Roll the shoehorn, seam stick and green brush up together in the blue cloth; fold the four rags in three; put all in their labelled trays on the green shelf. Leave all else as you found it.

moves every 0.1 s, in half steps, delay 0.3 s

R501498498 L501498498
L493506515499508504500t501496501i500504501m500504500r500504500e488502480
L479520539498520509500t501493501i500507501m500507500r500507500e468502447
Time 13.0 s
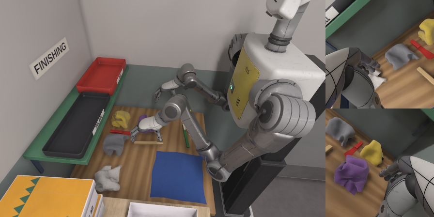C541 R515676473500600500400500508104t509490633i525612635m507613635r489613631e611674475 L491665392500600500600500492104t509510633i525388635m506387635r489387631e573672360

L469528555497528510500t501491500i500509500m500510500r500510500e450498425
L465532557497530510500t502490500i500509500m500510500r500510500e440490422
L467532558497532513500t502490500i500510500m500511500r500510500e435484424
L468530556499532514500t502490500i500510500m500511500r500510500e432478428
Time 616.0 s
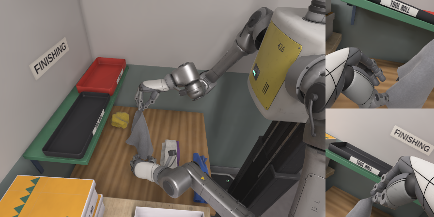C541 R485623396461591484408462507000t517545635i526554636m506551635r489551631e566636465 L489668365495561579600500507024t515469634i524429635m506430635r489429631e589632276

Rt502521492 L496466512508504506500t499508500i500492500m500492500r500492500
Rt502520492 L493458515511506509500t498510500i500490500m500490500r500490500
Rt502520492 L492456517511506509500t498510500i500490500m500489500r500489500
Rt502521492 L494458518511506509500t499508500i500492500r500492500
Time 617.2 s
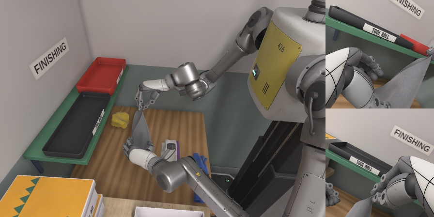C541 R485623396461591484408462507000t517545635i526554636m506551635r489551631e566636465 L485650373496546589599512499055t513485634i524413635m506414635r489413631e582630274

Rt502521492 L489468530515506510500
Rt502520492 L491472528515506510500
Rt502520492 L492476527514506508500
Rt502521492 L494482521513508510500
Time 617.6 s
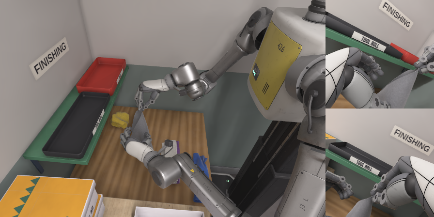C541 R485623396461591484408462507000t517545635i526554636m506551635r489551631e566636465 L482642380497534594598520496055t513485634i524413635m506414635r489413631e577630276

Rt502521492 L497488513514508511500
Rt502520492 L499494504
Rt502520492
Rt502521492 L503498502502500501500
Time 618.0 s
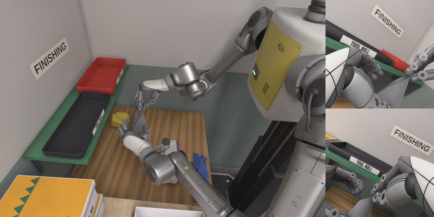C541 R485623396461591484408462507000t517545635i526554636m506551635r489551631e566636465 L480637385500525597596527493055t513485634i524413635m506414635r489413631e571629277

Rt502521492
Rt502520492
Rt502520492
Rt502521492
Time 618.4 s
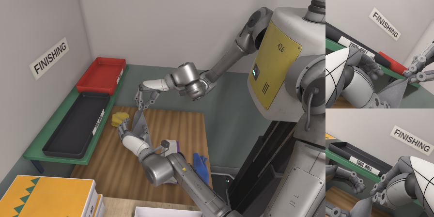C541 R485623396461591484408462507000t517545635i526554636m506551635r489551631e566636465 L480637385501522598595529493055t513485634i524413635m506414635r489413631e569628277

Rt502521492
Rt502520492
Rt502520492
Rt502521492 L503498502
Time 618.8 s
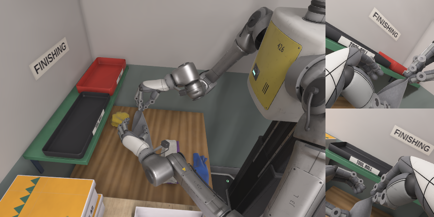C541 R485623396461591484408462507000t517545635i526554636m506551635r489551631e566636465 L480637385501521598595530493055t513485634i524413635m506414635r489413631e569628277

Rt502521492 L507498508
Rt502520492 L513498513
Rt502520492 L518498516
Rt502521492 L519498515
Rt502521492 L519496515500500500500
Rt502520492 L519498515
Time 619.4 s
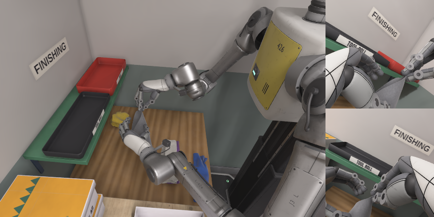C541 R485623396461591484408462507000t517545635i526554636m506551635r489551631e566636465 L481637386501521598595530493055t513485634i524413635m506414635r489413631e569629278

Rt502520492 L520498513
Rt502521492 L520498513
Rt502521492 L523498513
Rt502520492 L526500513
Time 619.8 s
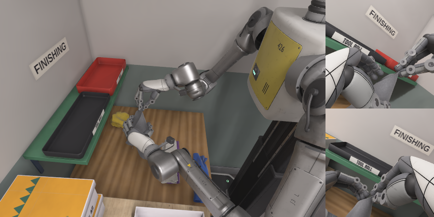C541 R485623396461591484408462507000t517545635i526554636m506551635r489551631e566636465 L485637389501522598595529493055t513485634i524413635m506414635r489413631e573631280

Rt502520492 L525500510
Rt502521492 L524502509
Rt502521492 L520504503
Rt502520492 L517504501
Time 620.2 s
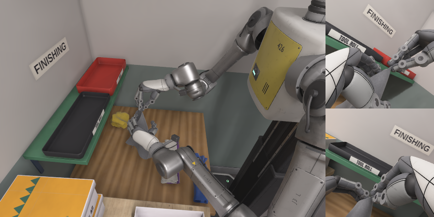C541 R485623396461591484408462507000t517545635i526554636m506551635r489551631e566636465 L489637392501522598595529493055t513485634i524413635m506414635r489413631e577634282

Rt502520492 L515506497
Rt502521492 L517510495
Rt502521492 L512512494
Rt502520492 L508510496498500499500t500497500i500502500m500502500r500502500
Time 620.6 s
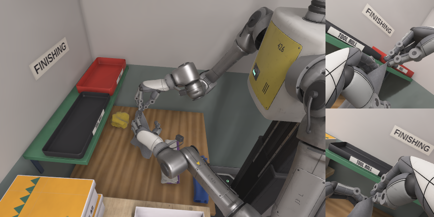C541 R485623396461591484408462507000t517545635i526554636m506551635r489551631e566636465 L492638392501522598595529493055t513485634i524413635m506414635r489413631e581635283

Rt502520492 L504512498494498495500t501494500i500505500m500505500r500505500
Rt502521492 L503512500491496493500r500505500
Rt502521492 L503512500487494490500t501496500i500505500m500505500r500505500
Rt502520492 L503512500486492489500t500499500i500501500m501500500r500505500
